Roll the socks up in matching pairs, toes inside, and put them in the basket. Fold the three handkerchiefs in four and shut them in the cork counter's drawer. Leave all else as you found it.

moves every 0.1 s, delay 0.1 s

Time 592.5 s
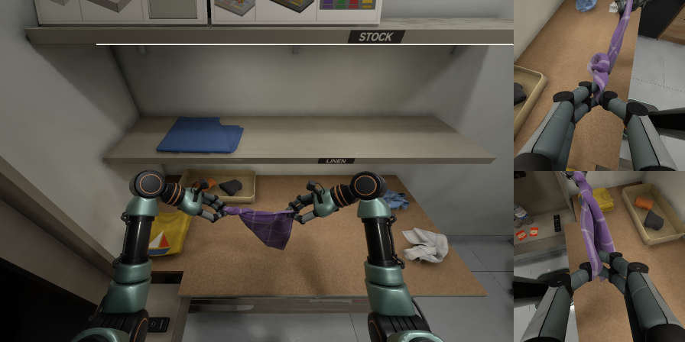C542 R527629344430569516522500598000t500496645i512505648m488502646e570629267 L472629345571569514524495403000t500501645i512497648m488499646e428629269 E500542

R499501498 L500501498486490494500
L500501498486490494500
R500500498 L500501498487490494500
R500500497500500501500 L500501498486490494500
R500501497 L501501498486491494500
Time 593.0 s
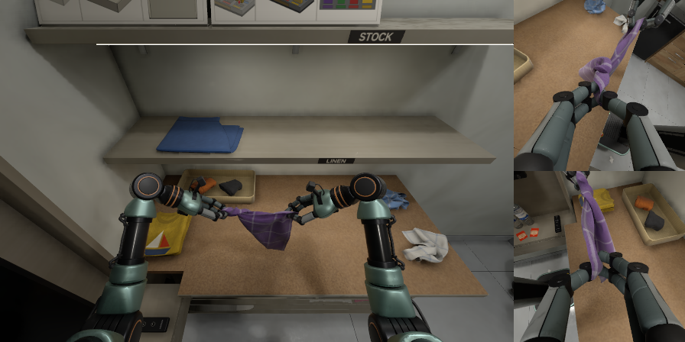C542 R526630344429569516522500598000t500496645i512505648m488502646e570630266 L472630345576564511539468413000t500501644i512497648m488500646e425629268 E500542

L501501498486490494500
R500500498 L500501498487490494500
R499500498 L500501498487490494500
R499500497501500501500 L500501498486490494500
L500501497486490494500
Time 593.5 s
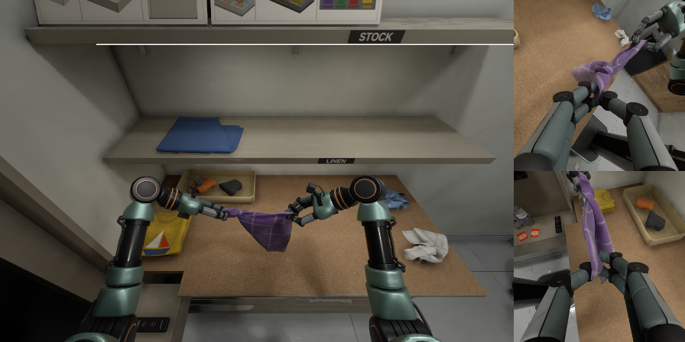C542 R526630343429568516522500598000t500496645i512505648m488502646e571630265 L473631344581558509548444432000t500501644i512497648m488500646e423629266 E500542

R500500498 L501501498487491495500
R500500498 L501501498487491495500
R500501498 L501501498487490494500
R500501498500500501500 L500501498486490494500
L500501497486490494500
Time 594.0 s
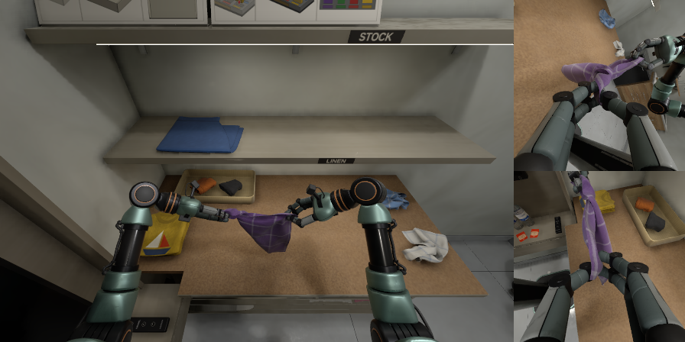C542 R526631343428567516522500598000t500496645i512505648m488503646e571630264 L473632344585551510551423460000t500501644i512497648m488500646e421630263 E500542

R500500498 L500500498487490494500
R500500498 L501501498486490494500
R500500497 L501501498485492495500
R500500497 L500501498484493495500
R500501498500500501500 L500500498483494495500
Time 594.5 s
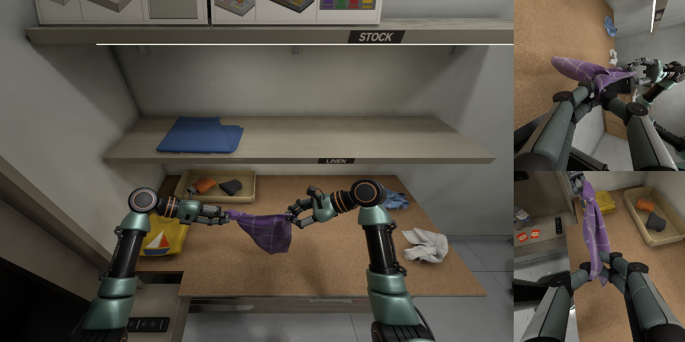C542 R526632342428567516522500598000t500496645i512505648m488503646e571631263 L474633344588546511547413487000t500501644i512497648m488500646e419630261 E500542

L500501498483494495500
R500500498 L500501499483494496500
R500500498 L500501498483494496500
R500500498501500501500 L500500498483495495500
R500500498 L500501498483494495500
